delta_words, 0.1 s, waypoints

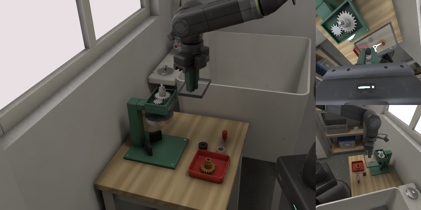R 72 520 939, 0 100 0, 73 0 69, 14. Camera 761, -4 53 85, 100 7 0

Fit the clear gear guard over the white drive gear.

R left 70 up 61 near 19 tipaway 0 close 14
